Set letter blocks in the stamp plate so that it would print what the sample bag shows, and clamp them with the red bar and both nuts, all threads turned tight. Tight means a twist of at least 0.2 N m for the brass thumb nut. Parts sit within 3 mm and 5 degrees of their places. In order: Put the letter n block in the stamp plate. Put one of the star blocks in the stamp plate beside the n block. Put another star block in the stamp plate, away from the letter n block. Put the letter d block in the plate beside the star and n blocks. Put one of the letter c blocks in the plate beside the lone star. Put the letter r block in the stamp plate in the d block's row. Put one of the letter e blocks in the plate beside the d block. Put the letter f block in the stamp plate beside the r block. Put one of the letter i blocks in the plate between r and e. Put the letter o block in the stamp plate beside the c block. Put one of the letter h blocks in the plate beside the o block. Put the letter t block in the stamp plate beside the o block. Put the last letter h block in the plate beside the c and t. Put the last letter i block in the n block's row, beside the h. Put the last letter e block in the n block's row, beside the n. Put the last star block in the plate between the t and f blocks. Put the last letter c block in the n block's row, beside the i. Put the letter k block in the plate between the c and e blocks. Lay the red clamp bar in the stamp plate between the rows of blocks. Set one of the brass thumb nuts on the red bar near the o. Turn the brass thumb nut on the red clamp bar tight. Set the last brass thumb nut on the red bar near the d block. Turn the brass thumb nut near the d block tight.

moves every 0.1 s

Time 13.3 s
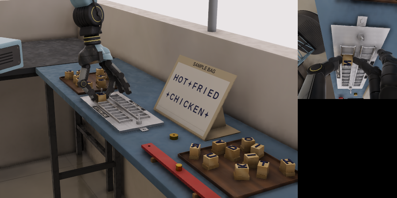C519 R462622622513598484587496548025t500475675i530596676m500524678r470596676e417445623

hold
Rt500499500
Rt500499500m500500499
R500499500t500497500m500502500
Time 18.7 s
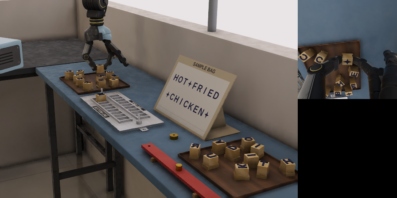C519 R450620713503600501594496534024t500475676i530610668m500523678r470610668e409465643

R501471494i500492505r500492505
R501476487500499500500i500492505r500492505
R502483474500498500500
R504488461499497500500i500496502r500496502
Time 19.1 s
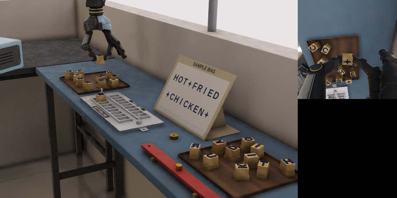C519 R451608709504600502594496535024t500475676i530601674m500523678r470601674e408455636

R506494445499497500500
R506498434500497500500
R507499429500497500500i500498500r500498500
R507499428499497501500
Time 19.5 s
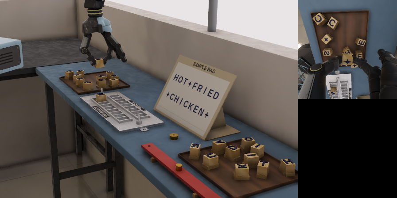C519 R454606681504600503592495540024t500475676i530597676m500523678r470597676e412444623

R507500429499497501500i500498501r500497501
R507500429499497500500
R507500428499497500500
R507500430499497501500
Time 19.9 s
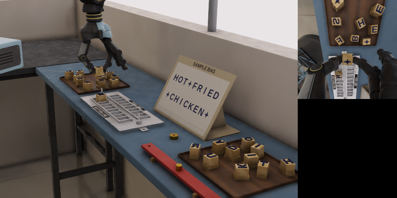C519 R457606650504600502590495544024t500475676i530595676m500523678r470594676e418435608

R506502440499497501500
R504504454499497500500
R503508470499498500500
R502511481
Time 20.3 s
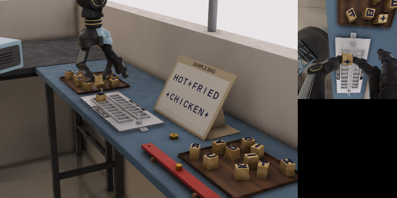C519 R459608629504600502588496548024t500475676i530595676m500523678r470594676e425432598

R501512491
R500509498
R500505501
hold
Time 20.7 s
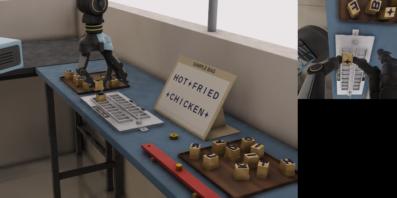C519 R459612627503600502588496548024t500475676i530595676m500523678r470594676e428434600

hold
hold
hold
R499502500500499500500
R498505499500498500500
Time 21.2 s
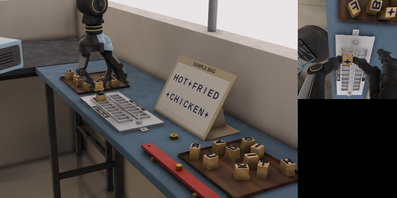C519 R459613627503600502587496549024t500475676i530595676m500523678r470594676e428435600

R499511499
R500515500
R500515500
R500512500
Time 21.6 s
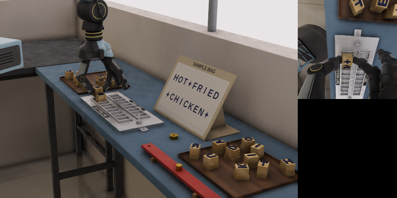C519 R459619627503600502587496549024t500475676i530595676m500523678r470594676e431438603

R500509500
R500507500
R500506500
R500505499
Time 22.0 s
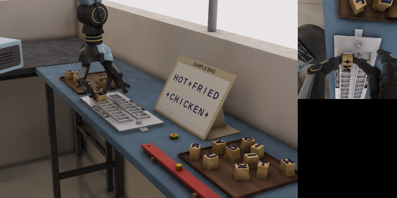C519 R459621627503600502587496549024t500475676i530595676m500523678r470594676e433441605

R500505500
R500503500
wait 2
Rt500506498m500490497
R500499500t500501500m500499500
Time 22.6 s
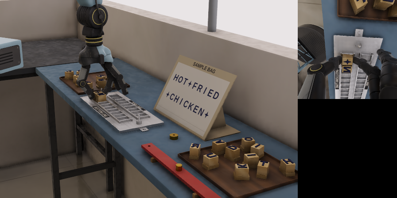C519 R459623627503600502587496549024t500475676i530595676m500523678r470594676e434442606

Rt500499500m500501500
Rt500499500
Rt500499500m500500499
Rt500499500m500500499
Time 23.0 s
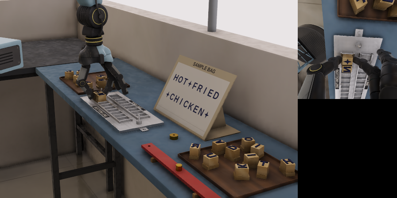C519 R459622627503600502587496549028t500473676i530595676m500525678r470594676e434442606

Rt500496500m500504500
R500499500t500495500m500504500
R500496500t500497499i500502499r500502499
R500492500t500499500i500515491m500501500r500515492
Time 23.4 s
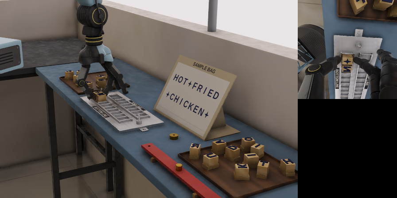C519 R459622627503600502587496549035t500469676i530595676m500528678r470594676e434441605

R500485499i500518489r500517491
R500479500500499500500t500501500i500527482m500498500r500528482
R500479504500495500500t500502499i500519487m500497499r500519486
R501483509499489499500t500506498i500507495m500490497r500508494
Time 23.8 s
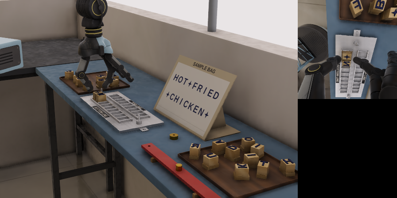C519 R459615627504600502586496550035t500470676i530618663m500528678r470617663e429436601

R504489517497479499500t500501500i500503497m500498500r500504497
R505492526497470498500t500505499i500499500m500493498r500503498
R508496536497463496500t500499501i500505496m500504502r500505496
R509499543497460495500t500499501i500503497r500504496
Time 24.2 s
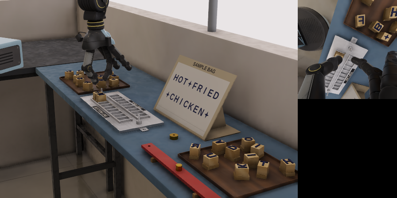C519 R461610638507600501557496582024t500474675i530619662m500521676r470622659e426435604

R509500547498459495500i500503497
R509501547499459495500i500505496
R510500545500459494500i500503497m500501500r500504496
R508500544501459494500i500506494
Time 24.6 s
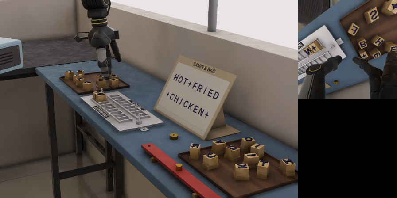C519 R465611658513599504498496600030t500472676i530620661m500526678r470621660e427440610

R507501538502461495500
R507503529502466496500i500505496
R505506520502475497500
R503508512502485498500
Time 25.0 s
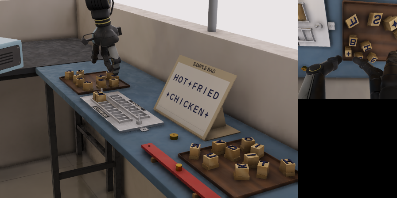C519 R468612672515598513449497586031t500472676i530621661m500526678r470622659e433444610

R501511504501493499500i500504496
R500511501
R500507500i500503497
R500503500i500504496
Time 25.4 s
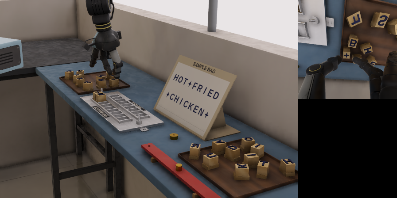C519 R468616673515598514444497583031t500472676i530621660m500526678r470622659e435447613

Ri500503497
Ri500503497
hold
Ri500503497
hold
R501504500
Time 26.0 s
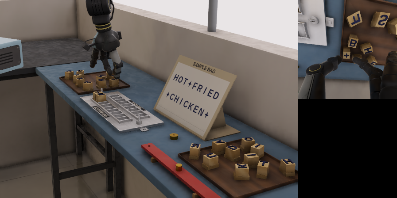C519 R468616673515598514444496583031t500472676i530620661m500526678r470622659e434447613

R502509499501499500500i500503497
R502515499
R501517499i500503497
R500513500i500506495
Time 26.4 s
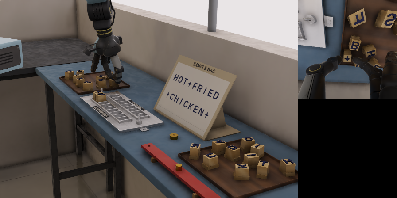C519 R469621673515598515443496582031t500472676i530618663m500526678r470622659e436451616

R499508501t500502500m500498500r500503497
Rt500505500m500495500
R500501500
Rt500505500m500495500r500503497
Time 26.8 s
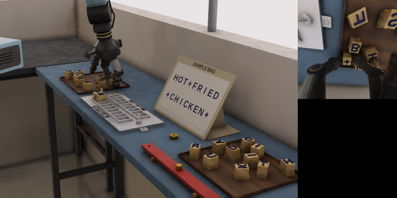C519 R469624673515598515443496582024t500475676i530624658m500523678r470621660e436452618

Rt500505500m500495500
Rt500502500m500499500
Rt500504498i500499500m500493497r500503497
Rt500508496i500496504m500486494r500499500
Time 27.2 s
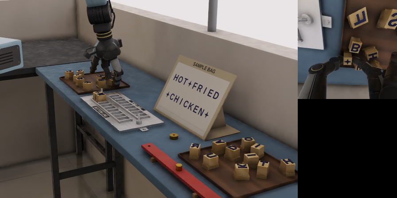C519 R469624673515598515443496582020t500477676i530623658m500521678r470620661e436452618

Rt500512495i500492506m500480492r500495504
R500499500i500492506r500493505
R500497500i500492506r500495504
R500492500i500492506r500497502
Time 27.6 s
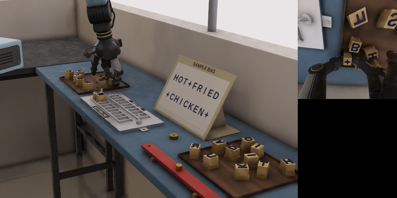C519 R469623673515598515443496582018t500478675i530614665m500520677r470609669e436452618

R500487499i500492505r500499501
R500478500i500492505
R500472499i500492505r500498501
R501472494i500492505
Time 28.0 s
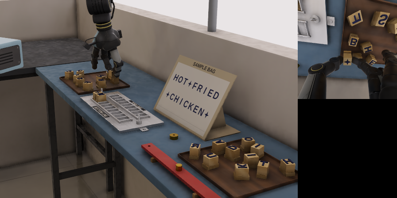C519 R469613673515598516443496582018t500478675i530605671m500520677r470608670e435446611

R502476487i500492505
R504483476499501500500i500493504r500496502
R506489464
R509495449500502501500r500495503
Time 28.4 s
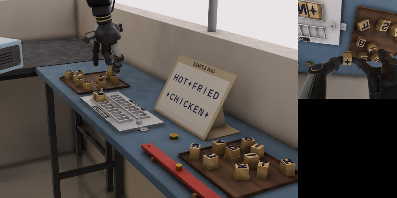C519 R471607661516598515444496583018t500478675i530598676m500520677r470604672e434439602

R511498438500502501500r500495503
R511500433500502500500
R511500434
R511500434500502500500
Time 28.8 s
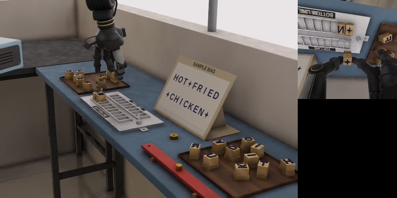C519 R476606632516598515446496584018t500478675i530597676m500520677r470600675e436433588

R511500433
R510500437499502501500
R510500441
R510500445499502500500
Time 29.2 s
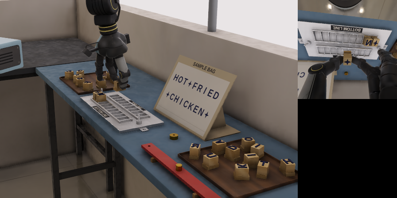C519 R481607605516598514448496586018t500478675i530597676m500520677r470600675e441430571

R508500449
R507500453500501500500
R508503456500502500500
R508506459
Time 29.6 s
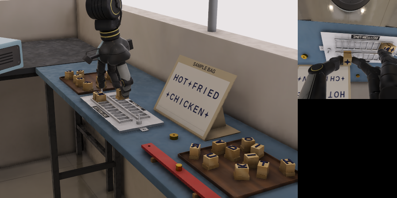C519 R484607585516598514450496587018t500478675i530597676m500520677r470600675e444429557

R504511471499501500500
R502516481499501500500
R502520492
R501521497
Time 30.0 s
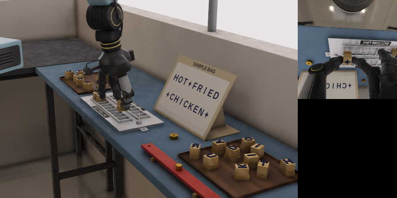C519 R485614578516598514451496587018t500478675i530597676m500520677r470600675e450434558

R500516499
R500511500
hold
R500502500
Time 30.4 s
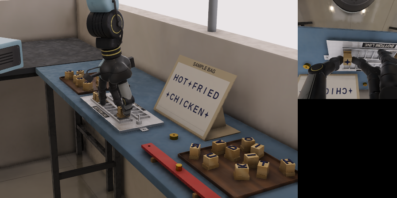C519 R486619578516598513451496587018t500478675i530597676m500520677r470600675e453438564

hold
hold
hold
R500501501500501500500
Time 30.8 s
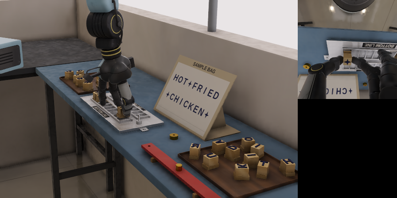C519 R485619578517598513451496587018t500478675i530597676m500520677r470600675e453438565

R500503502
R500505502500501500500
R500506500
R500506499
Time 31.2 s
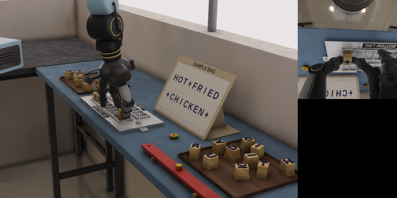C519 R486621578517598513453496588018t500478675i530597676m500519677r470600675e455439568

R499505500
R499504501
hold
R500501500
hold
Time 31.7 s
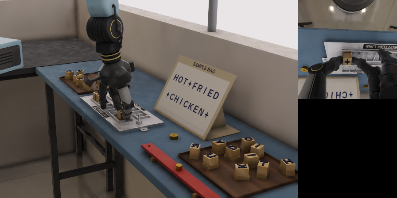C519 R485623579517598513452496588018t500478675i530597676m500519677r470600675e456441570

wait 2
Rt500506498m500491497
Rt500499500m500499500
R499499500m500501500
hold
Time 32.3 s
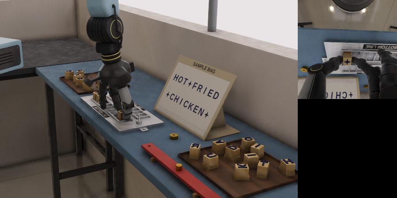C519 R485622579517598513452496588021t500476676i530597676m500520678r470600675e456441570

R500500500t500499500m500501500
hold
Rt500497500m500502500
R500498500
